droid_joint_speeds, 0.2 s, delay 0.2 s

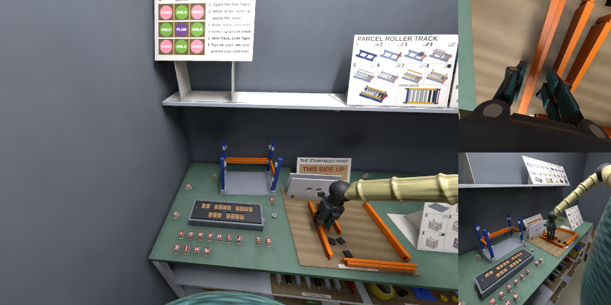R joints 125 56 20 115 92 47 47, 606 -416 73, 0 0 -100, 0 -100 0, 39. Torso joints 790. Base. Camera 138 8 805, 81 8 -58, 10 -100 0

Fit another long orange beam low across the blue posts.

[-0.12, -0.04, 0.01, -0.05, -0.06, -0.09, 0.07, 0.65, 0.001, 0.000, 0.000, 0.00]
